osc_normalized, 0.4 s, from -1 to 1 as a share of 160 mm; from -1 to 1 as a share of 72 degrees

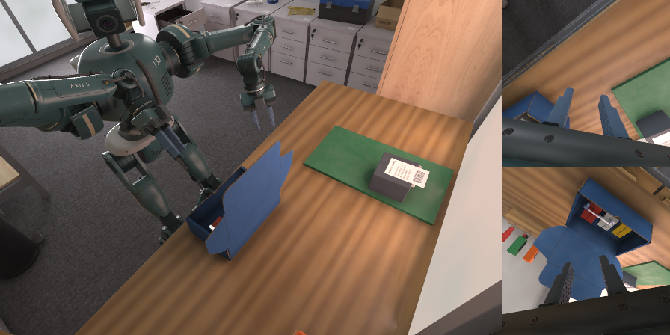R 389 -122 1080, 71 0 -70, -50 71 -50, 40. L 437 204 970, 27 -1 -96, 68 71 19, 40. Base. Camera 899 -409 1587, -45 51 -74, 79 61 -6

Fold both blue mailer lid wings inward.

[0.000, 0.000, 0.000, 0.000, 0.000, 0.000, 0.27, 0.000, 0.000, 0.000, 0.000, 0.000, 0.000, 0.27, 0.033, -0.054, 0.025]
